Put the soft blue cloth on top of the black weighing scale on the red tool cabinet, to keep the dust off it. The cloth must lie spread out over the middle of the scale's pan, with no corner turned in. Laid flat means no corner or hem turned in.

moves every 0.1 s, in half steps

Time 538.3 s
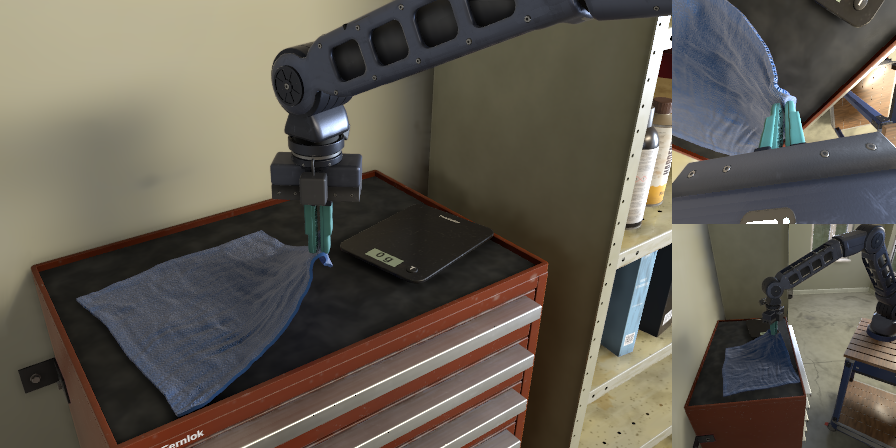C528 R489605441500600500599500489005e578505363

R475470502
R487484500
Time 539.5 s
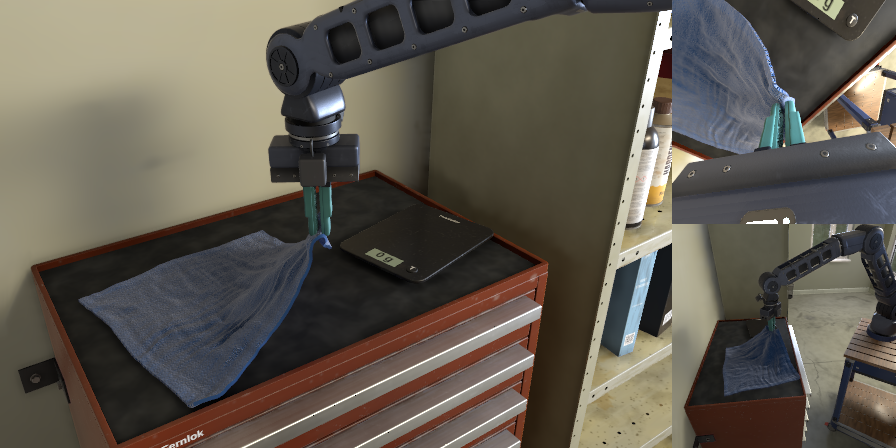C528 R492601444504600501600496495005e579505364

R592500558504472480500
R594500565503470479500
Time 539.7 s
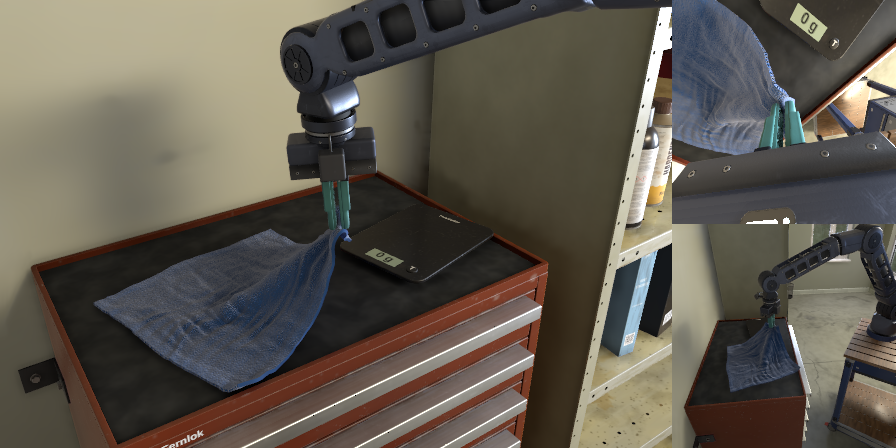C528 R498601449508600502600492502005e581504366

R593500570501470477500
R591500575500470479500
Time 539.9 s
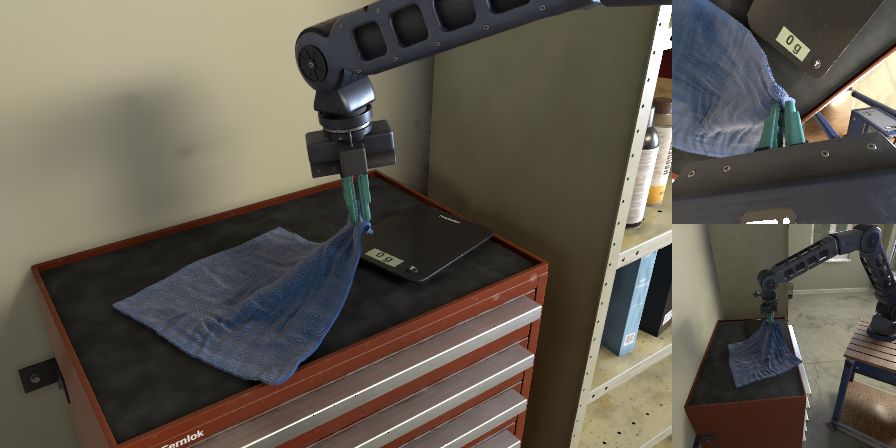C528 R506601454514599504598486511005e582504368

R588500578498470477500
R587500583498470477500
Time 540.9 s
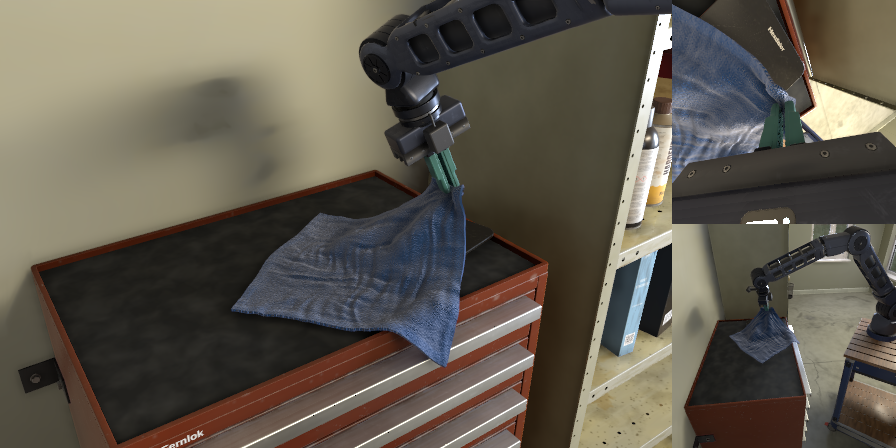C528 R542603481540591510585459534005e586508378

R598558503511512481500e494498489
R589566498511512481500
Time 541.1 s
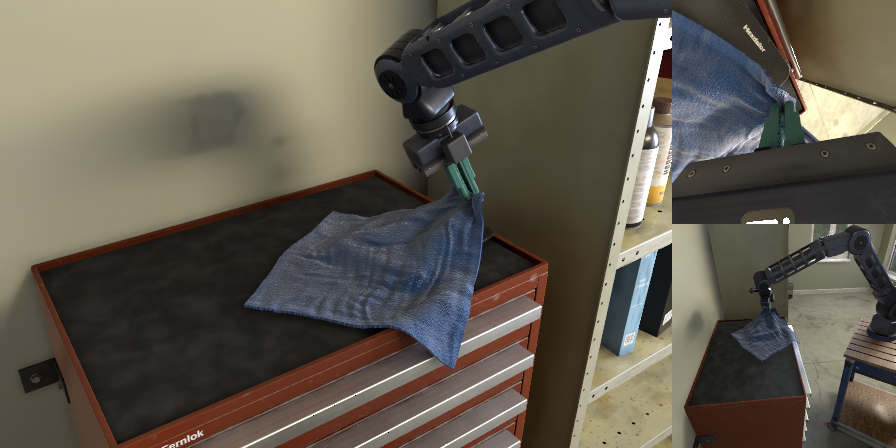C528 R550607482545589511584454530005e587507378

R580566495510510482500
R568562495509508484500
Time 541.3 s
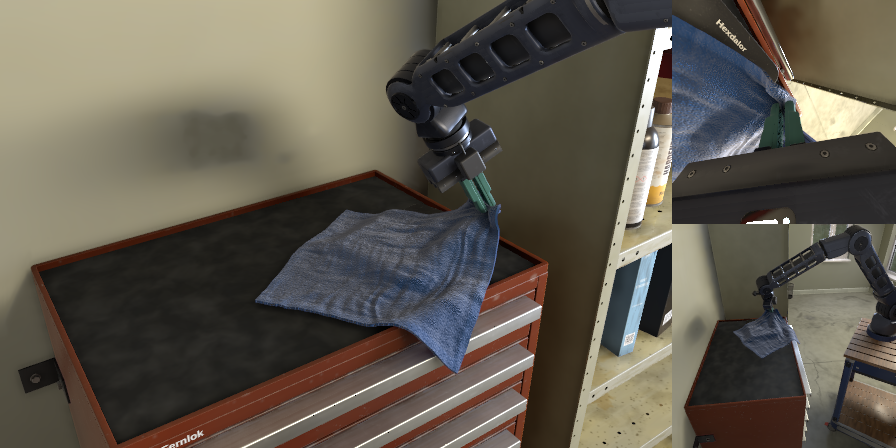C528 R557612481550586513582449526005e585507377

R555554494508508488500
R542544494506506490500
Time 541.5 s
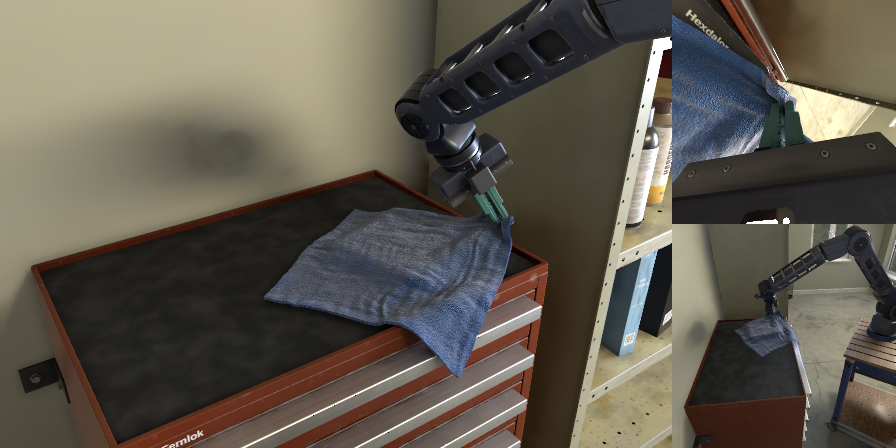C528 R561617481553584513580445523005e584508377

R532534496505504494525
R521520497504502495500
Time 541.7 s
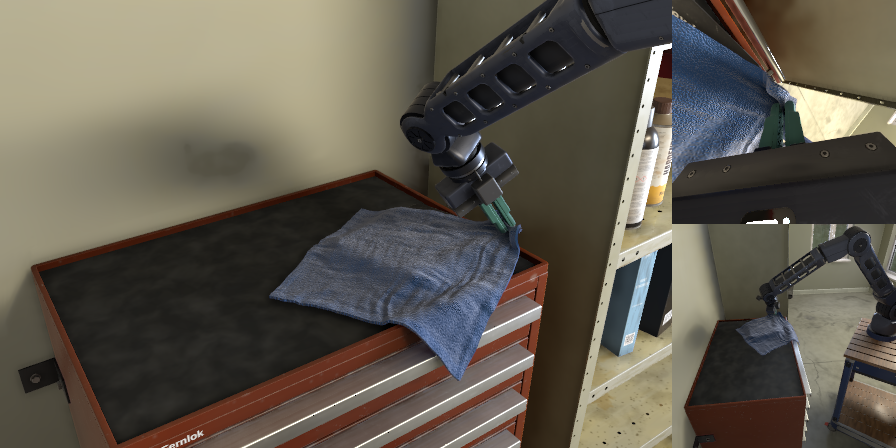C528 R564620481555582514580443521005e583509377

hold
hold
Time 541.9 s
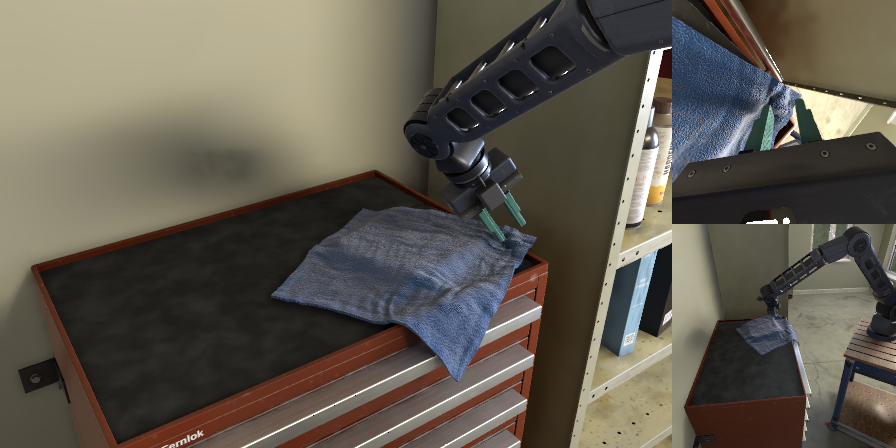C528 R566621480556582514579442520030e583509377

hold
hold
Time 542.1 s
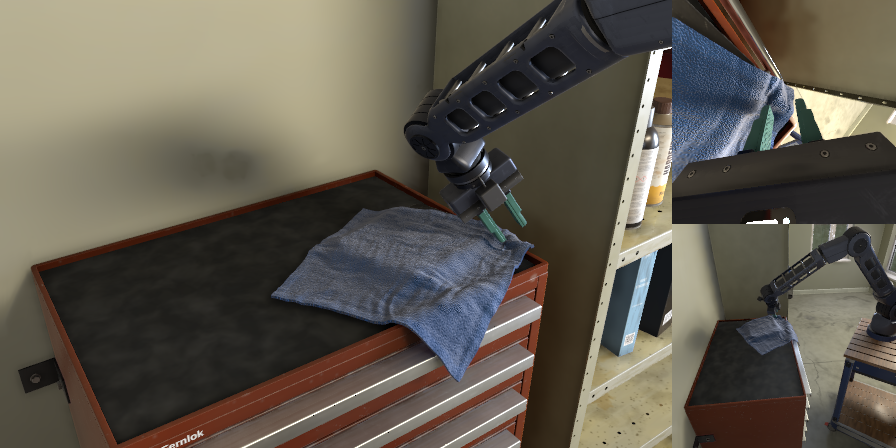C528 R566621480556582515579442520030e583509377

hold
hold
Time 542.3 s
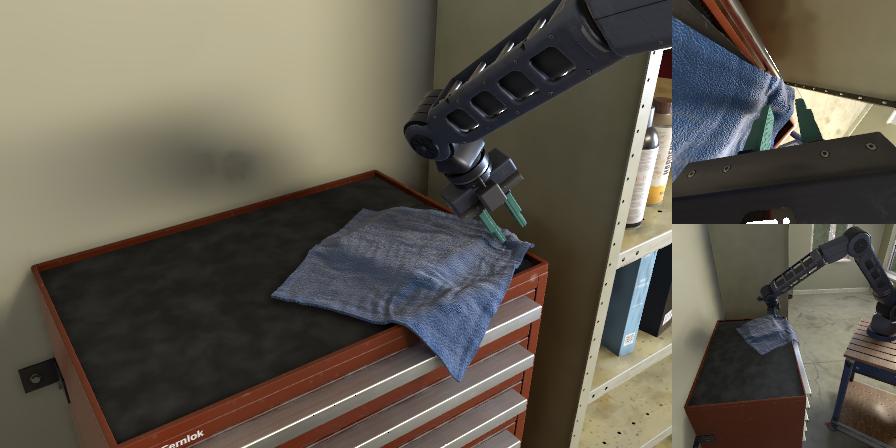C528 R566621480556581515579442520030e583509377

hold
hold
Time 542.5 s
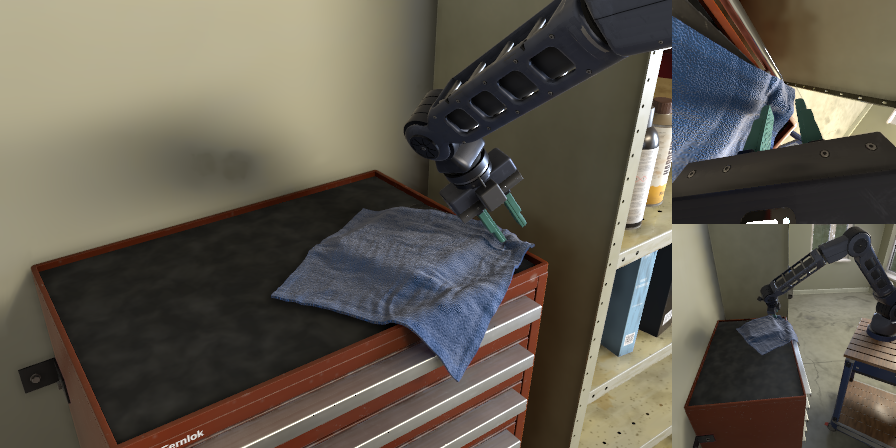C528 R566621480556581515579442520030e583509377

R499488502500500503500
R496472505499500507500
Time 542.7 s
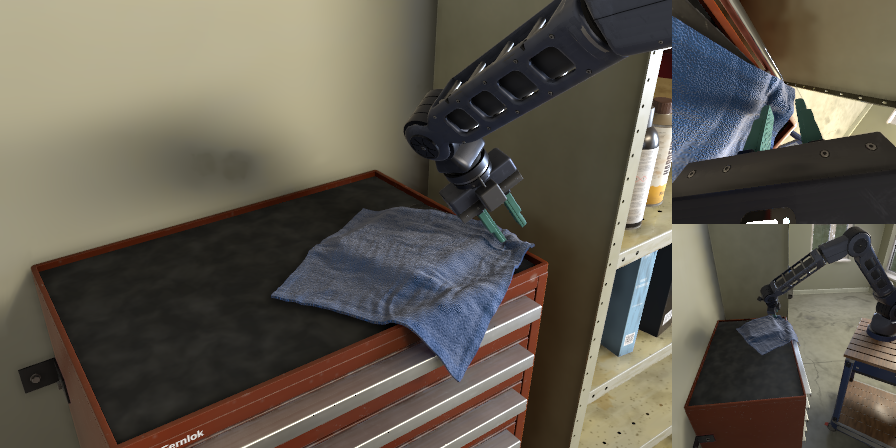C528 R566621480556582515579442520030e583509377

R487446512498500514500
R475428523497500519500
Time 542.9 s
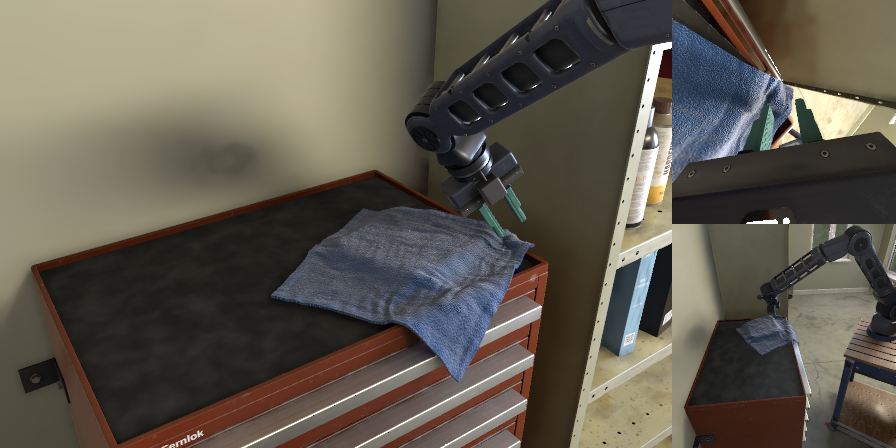C528 R565618481554583514581444520030e585507376

R449428544496500526500
R428442562496498529497
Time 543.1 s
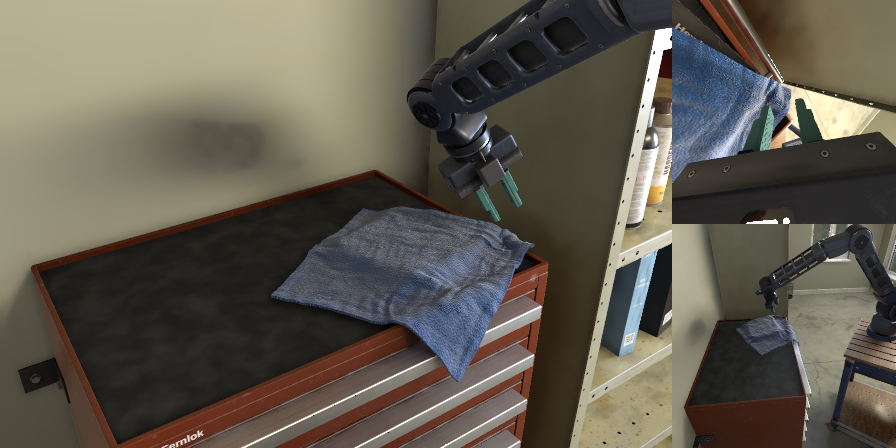C528 R562612483549586514584450521030e588506377

R408464579497498531500
R400484585497498534500
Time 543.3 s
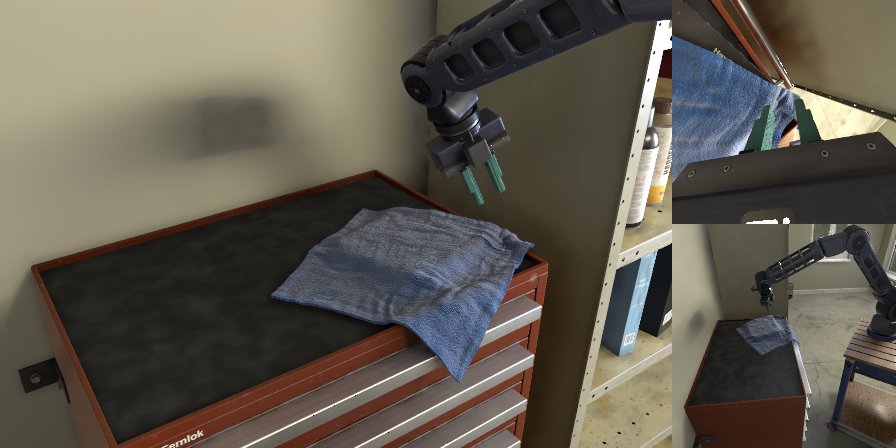C528 R556608489541590513588457522027e589508380

R396496590497498534493
R395502592497498534484
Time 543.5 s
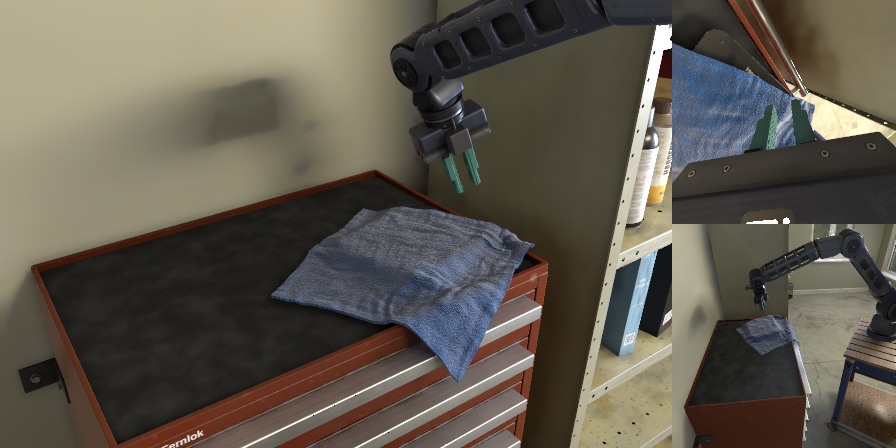C528 R547607496533594512591465522020e588512386

R394504593497498534500
R394506593497498534496
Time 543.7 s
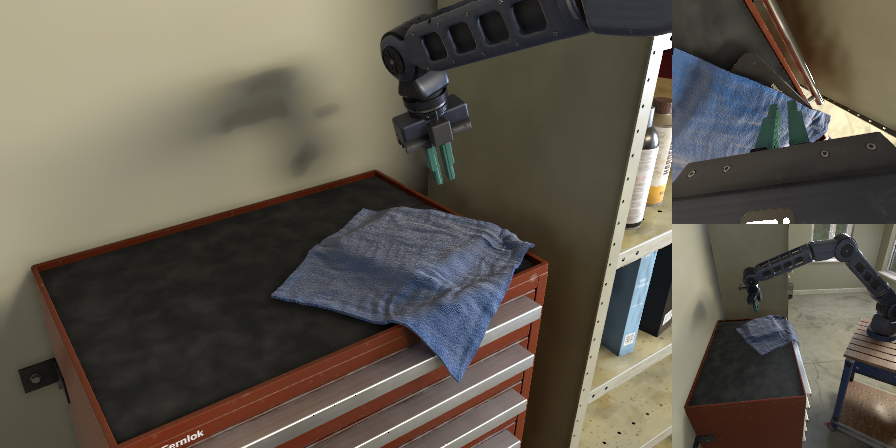C528 R539608503524596511594474523011e587518393

R394506593498498536500
R395506592498498536495
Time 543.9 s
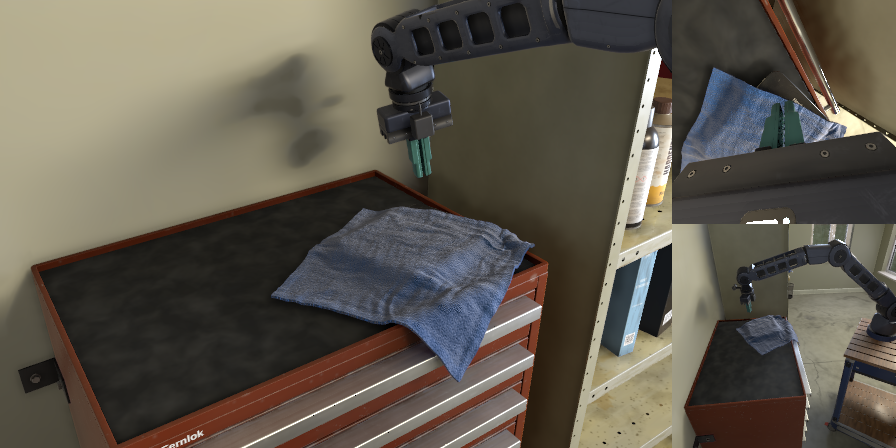C528 R531608510515598510596483524004e586526399

R402506587498498533500
R412506577498498530500
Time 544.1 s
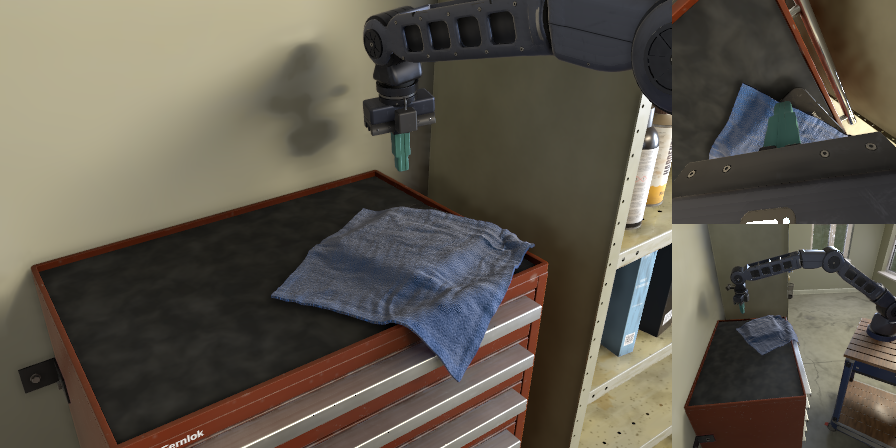C528 R523608517506599509597492524000e585534406

R428506562498500524500
R448504545498500517500
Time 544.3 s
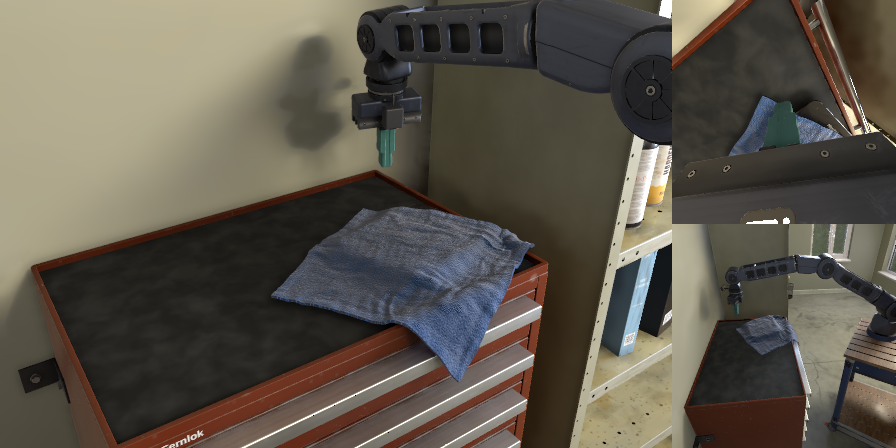C528 R516609523499600509597499525000e584543412

R469502526499500510500
R485500514
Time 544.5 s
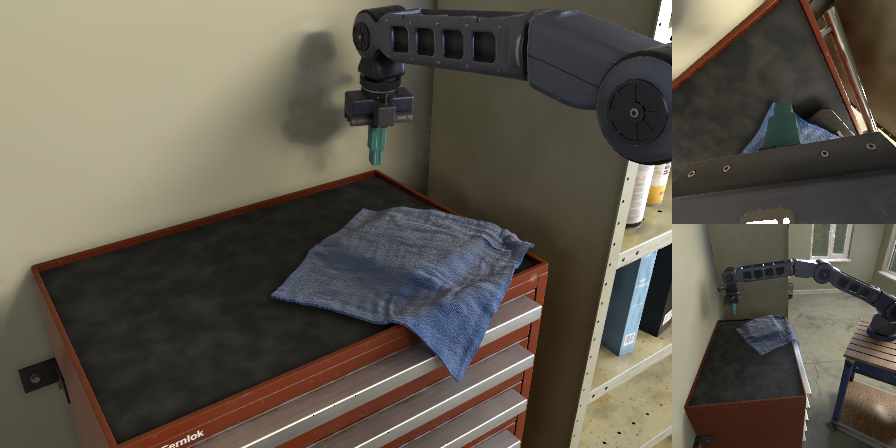C528 R513609525496600508597502525000e583549415

hold
hold
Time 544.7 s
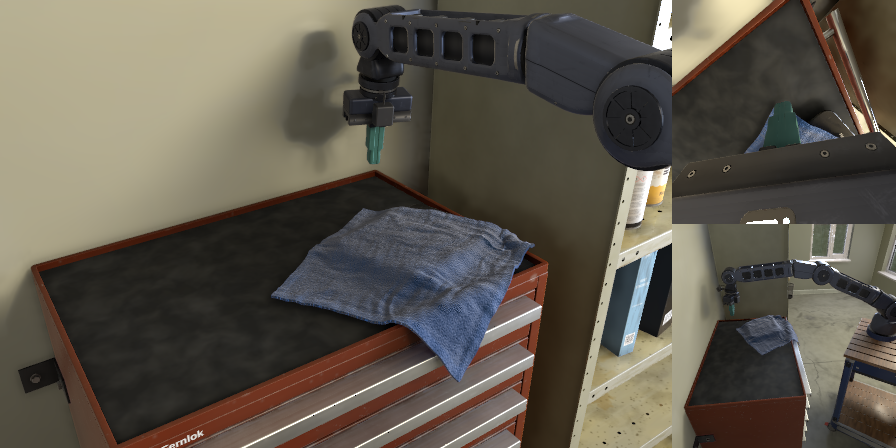C528 R512609526495600508597503525000e583550415

hold
R498508490
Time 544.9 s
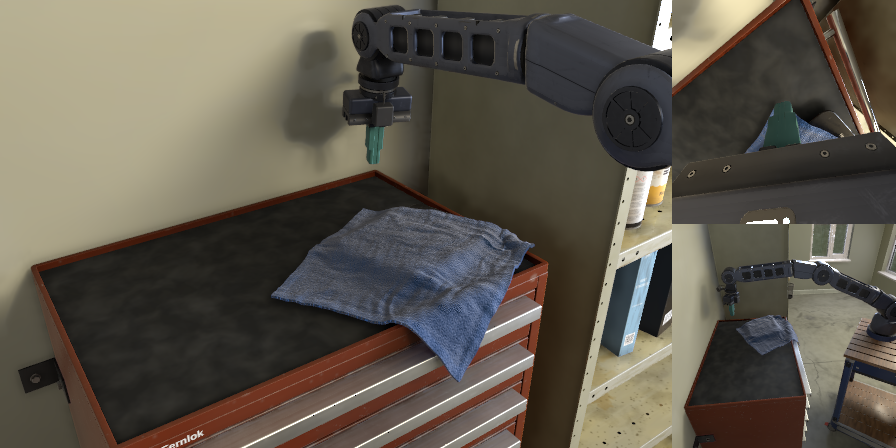C528 R512609526495600508597503525000e583550415

R494518479
R490538460
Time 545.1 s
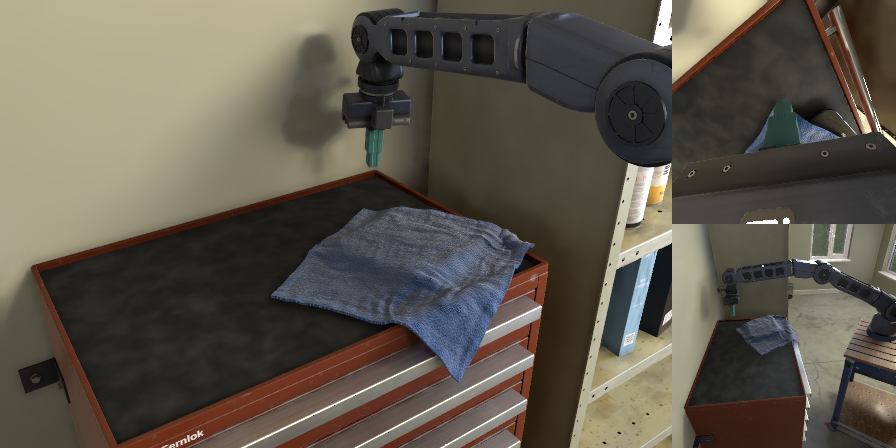C528 R512611524495600508597503525000e583549415

R486556449
R487576444
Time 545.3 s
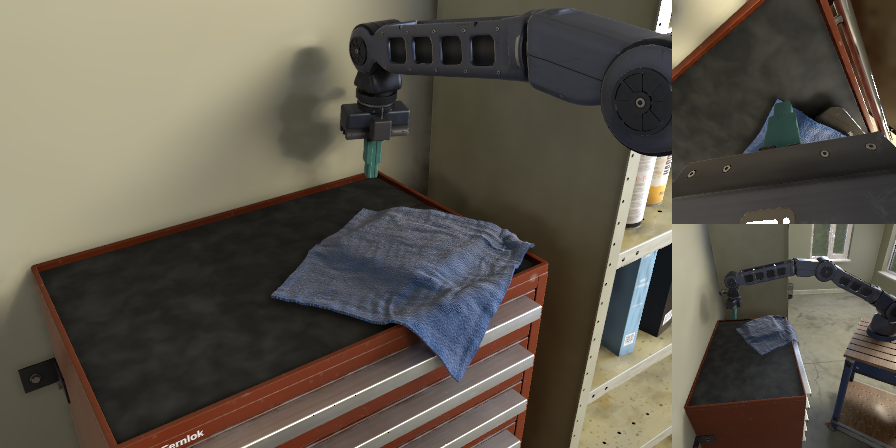C528 R511615520495600508597503525000e583545412

R488584450
R492580464498500499500
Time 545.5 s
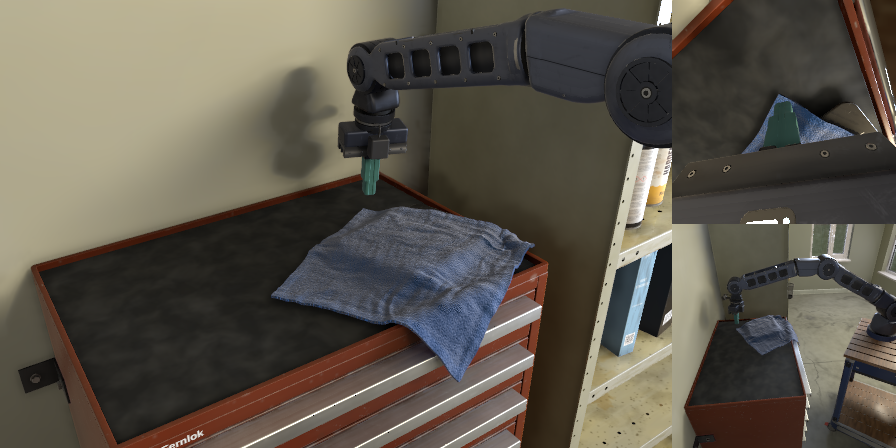C528 R510622516495600508597503525000e582541410

R495566478
R499548489
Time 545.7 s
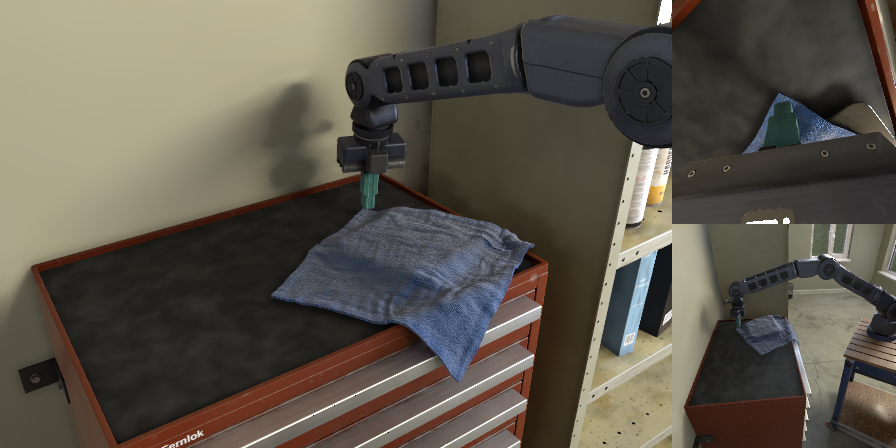C528 R509627515495600508597503525000e581541409

R500534497
R506520508
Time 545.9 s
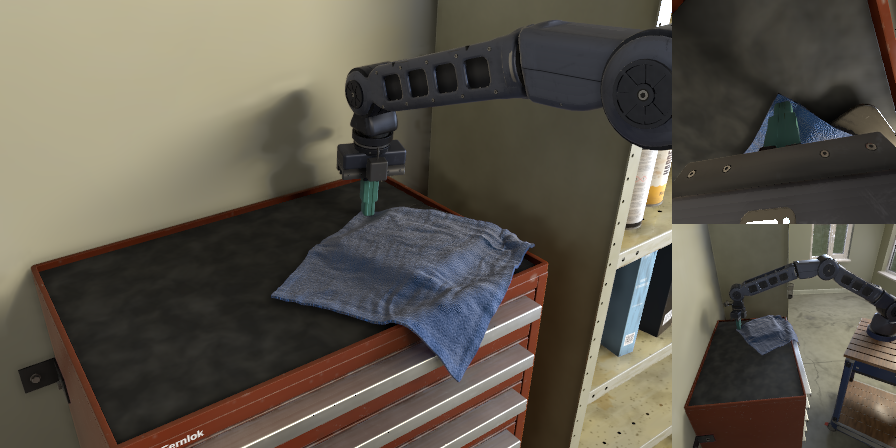C528 R509630514495600508597503525000e581542409

R513512519
R524504534
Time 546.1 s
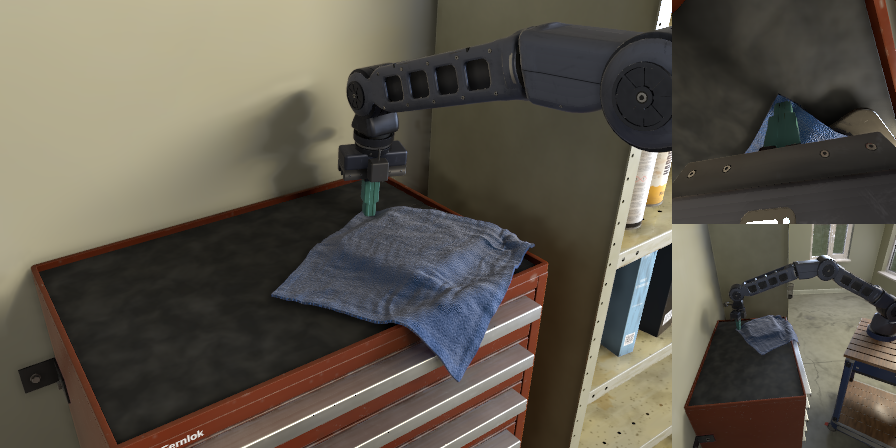C528 R510630515495600508597503525000e581543410

R533506544
R539504552
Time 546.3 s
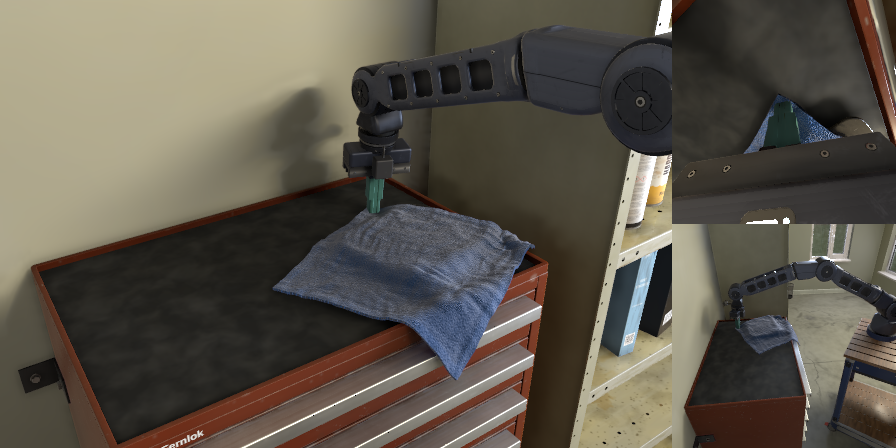C528 R513630519495600508597503525000e582544412

R541504556
R541504559498500499500
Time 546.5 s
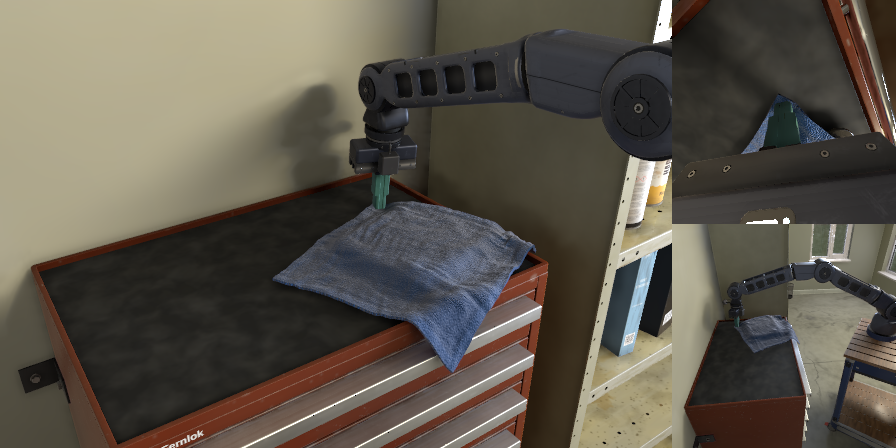C528 R516630523495600508597503525000e584547414

R541504559
R541504559
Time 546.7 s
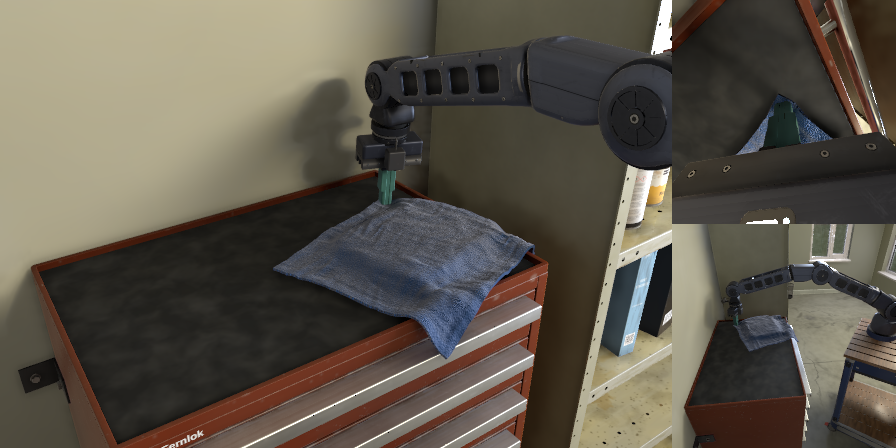C528 R519630528496600507597503525000e585551417

R541504556
R538504551
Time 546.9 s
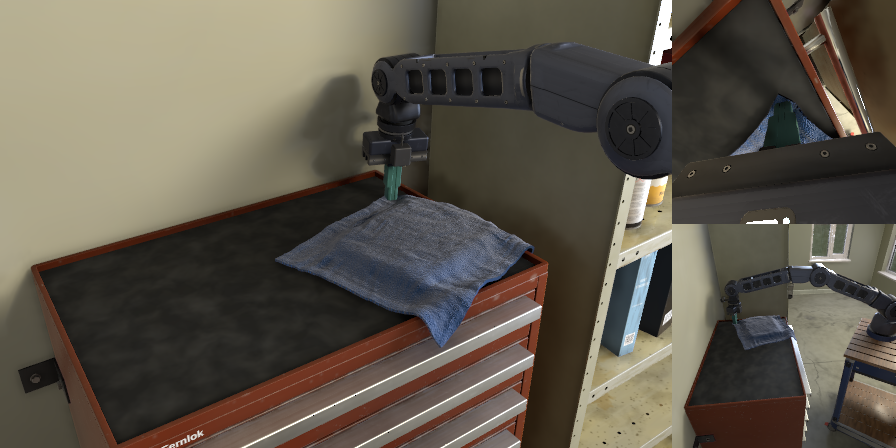C528 R522630532496600507597503525000e586555420

R529504540
R519504527
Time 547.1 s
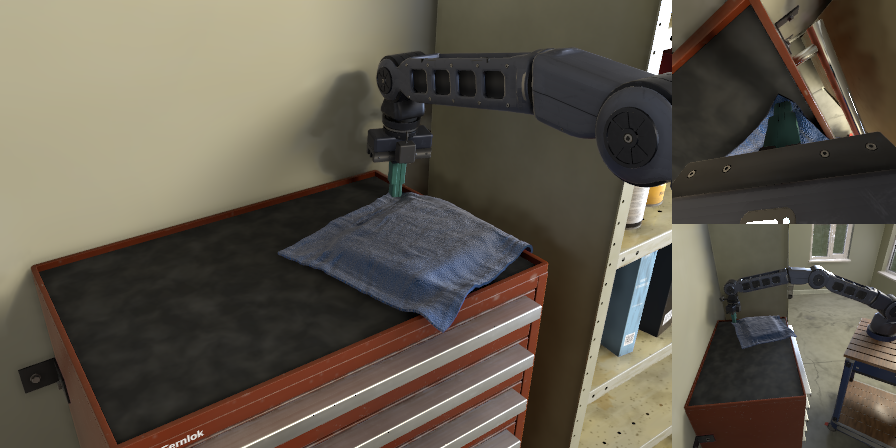C528 R524630535496600507597503525000e587558422

hold
hold
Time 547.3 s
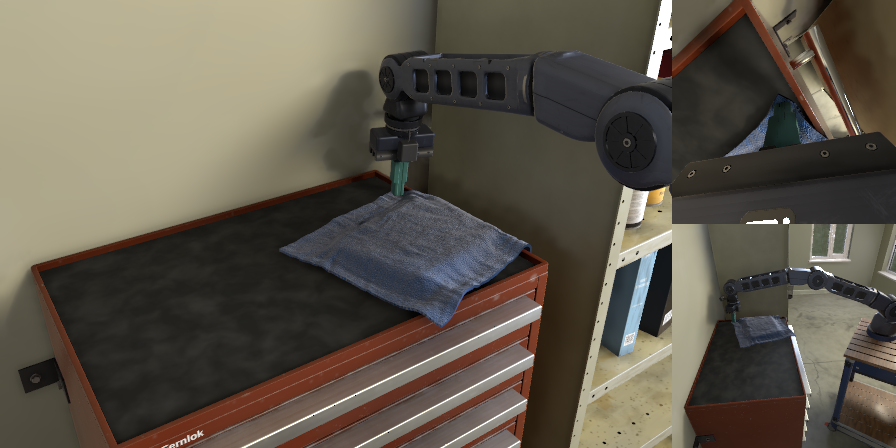C528 R525630537496600507597503525000e588560423

hold
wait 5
R502490501502500501500
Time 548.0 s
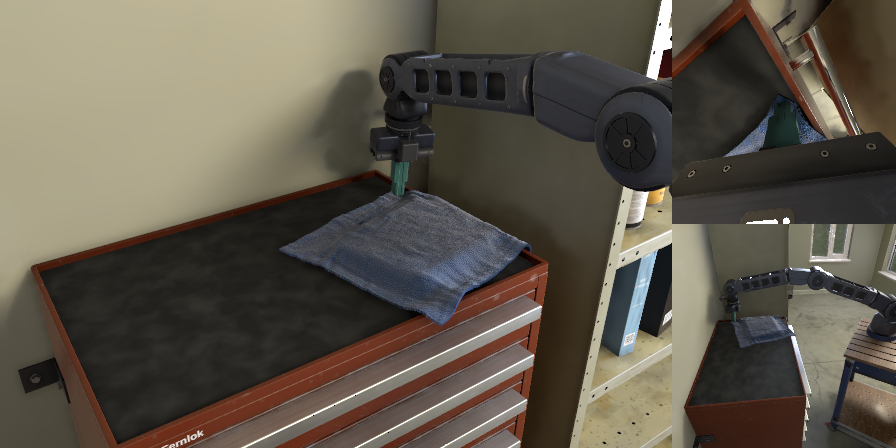C528 R525630537496600507597503525000e588560423

R500474500
R500444497503500503500
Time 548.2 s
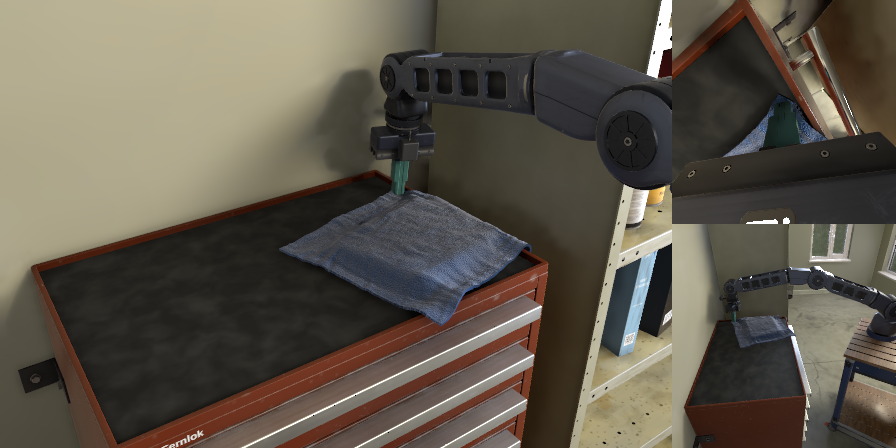C528 R525629537495600507597503525000e588559423

R498416490503500503512
R494392476502500501500
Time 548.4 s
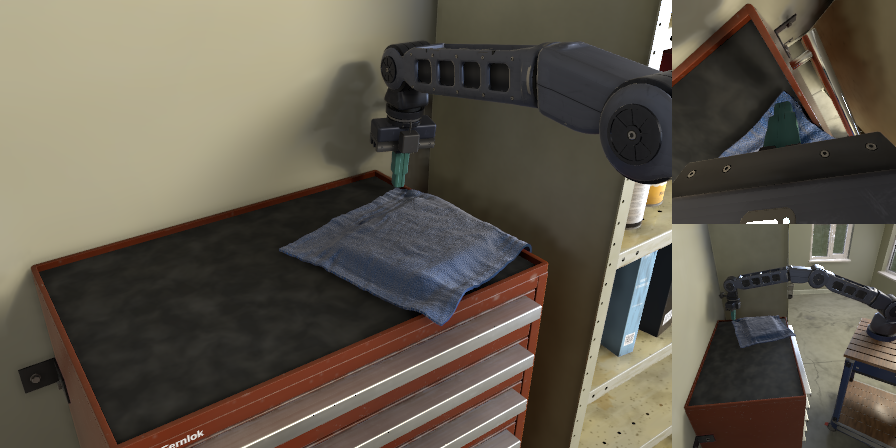C528 R525624536494600508597503525000e588556422

R490380460498500499535
R484386436495500496500
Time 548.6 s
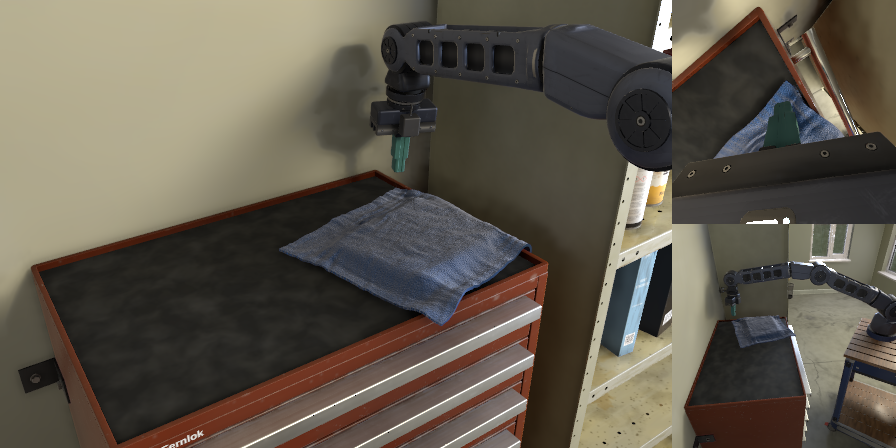C528 R524615534494600508597503525001e589551420

R480392416494500495540
R477404401491500495536
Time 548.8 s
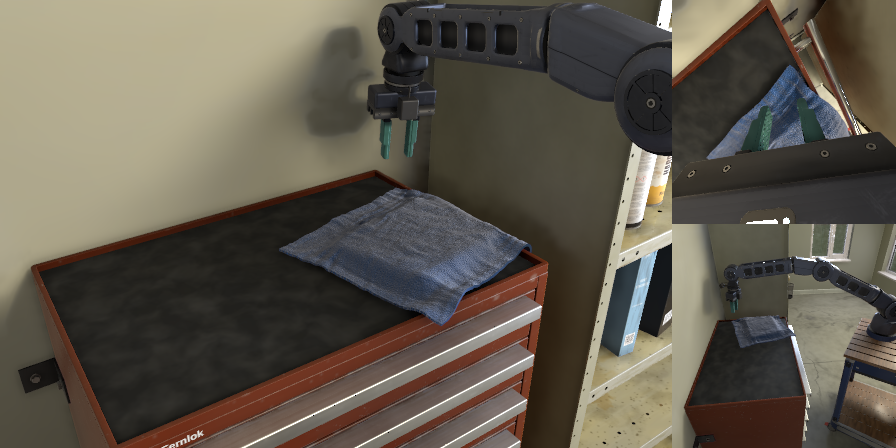C528 R523606528496600507597503525041e589545416

R474412393491500495532
R475422394491500495500
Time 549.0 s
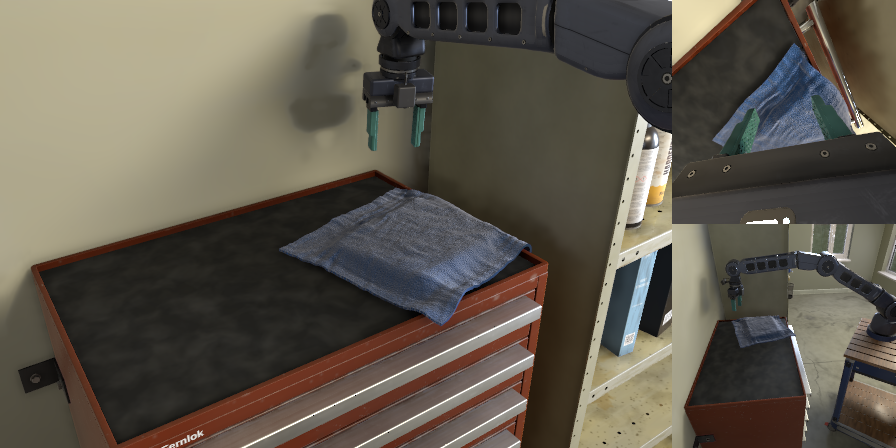C528 R521599520497600504597502525073e588537411

R477430404493500496504
R480444422494500495500
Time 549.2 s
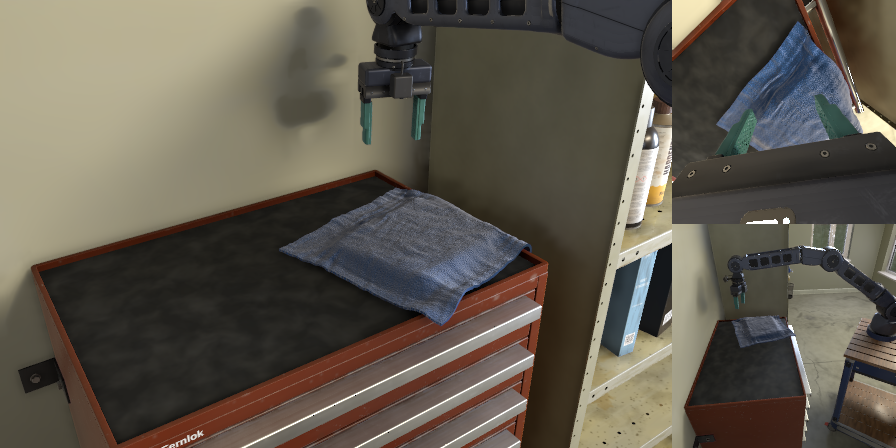C528 R519593512498600503597501525077e588530405

R487460444495500496500
R492476467
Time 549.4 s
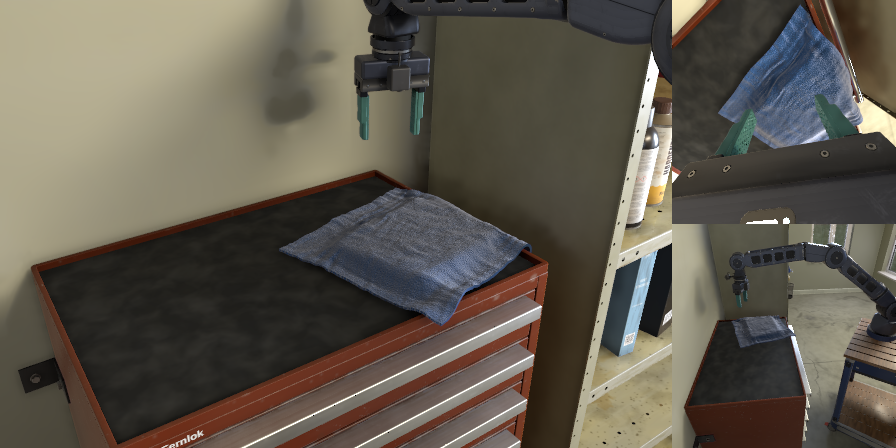C528 R518589507499600501597500524077e588527402

hold
R498496493
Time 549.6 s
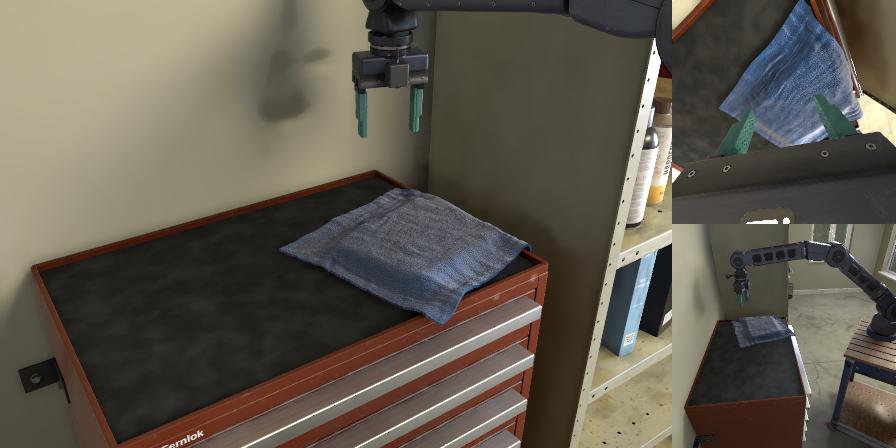C528 R517588505500600501597500524077e588526401

hold
hold
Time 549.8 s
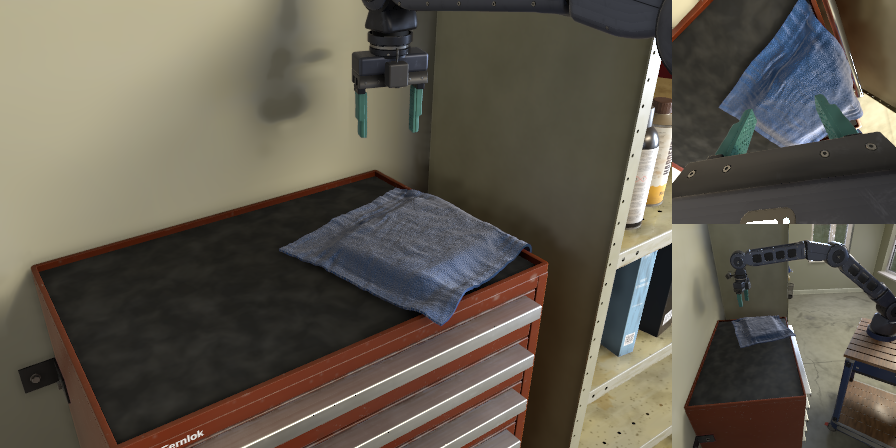C528 R517588505500600501597500525077e588525401

hold
R500506487498500499495
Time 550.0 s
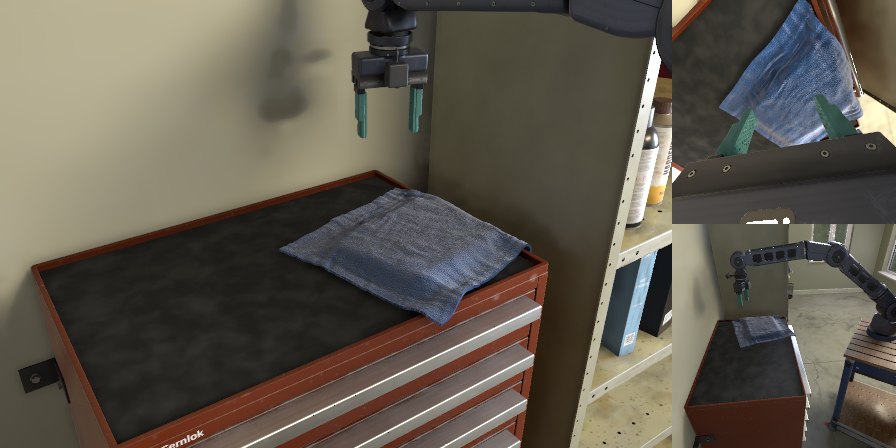C528 R517588505500600501597500525077e588526401

R501514472498500499476
R500528445
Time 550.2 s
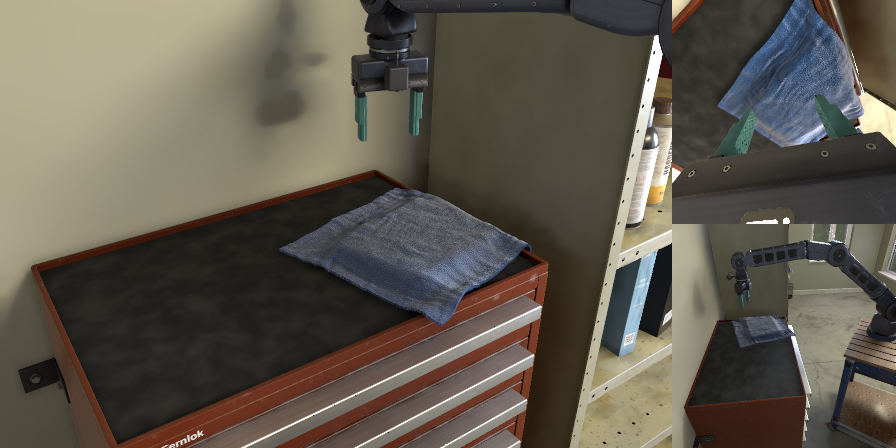C528 R517589502500600500597500525077e588525400

R500540421500500500460
R499552397502500501460
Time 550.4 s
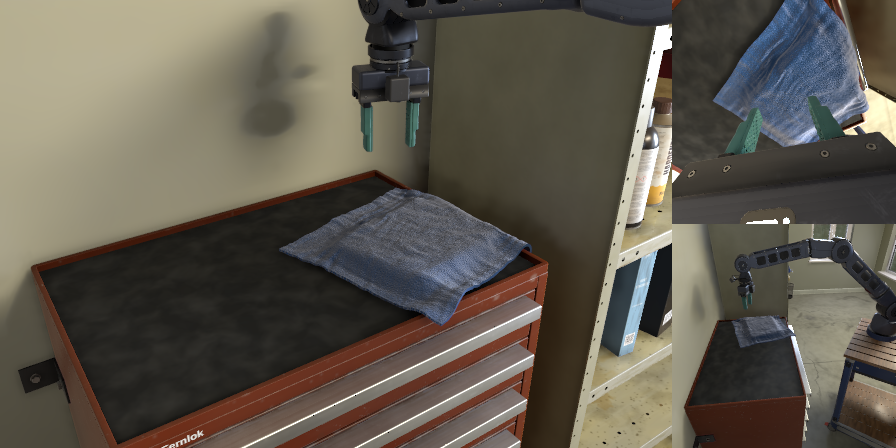C528 R517593496500600500597500524050e589520396

R498560380500500500460e514422420
R500564371500500500467e512428418
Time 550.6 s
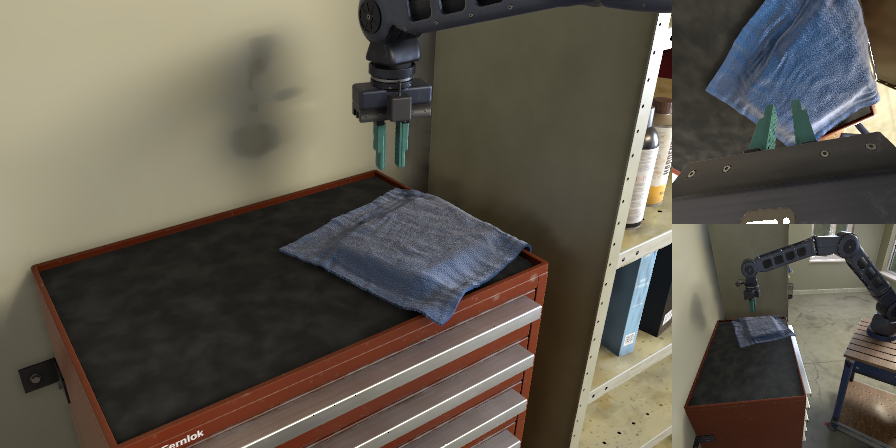C528 R517596489500600500597500525021e591514390

R500566368500500500479e511436423
R500566368e511442425
